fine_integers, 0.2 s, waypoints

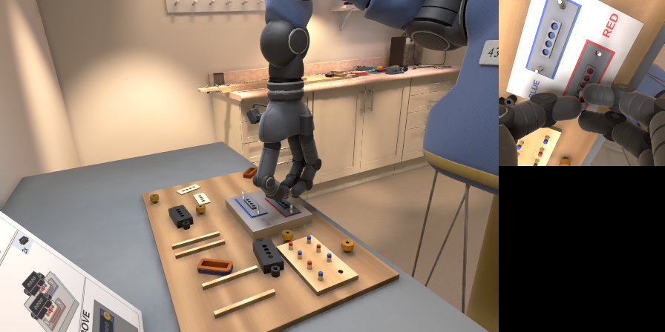R 519 -138 59, 1 1 -100, -91 -41 -1, 0, tips 0 -12 158, 15 10 160, -15 8 159. Camera 749 333 319, -30 -88 -36, -94 34 -6
51923,-13831,5888,-26267,17087,-16,0,0,-1157,15845,1517,999,16021,-1517,753,15926

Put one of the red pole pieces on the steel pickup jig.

51915,-14293,5258,-26186,17326,-12,0,0,-931,15767,1517,774,15925,-1517,894,15917
